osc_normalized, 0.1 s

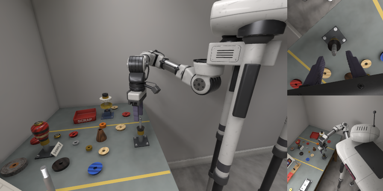R 474 240 144, 1 0 -100, -24 97 0, 47. Base. Camera 192 670 421, 48 -81 -33, -87 -50 -2

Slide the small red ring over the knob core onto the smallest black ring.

[0.110, 0.042, 0.018, 0.001, -0.002, 0.079, -0.05, 0.000, 0.000, 0.000]
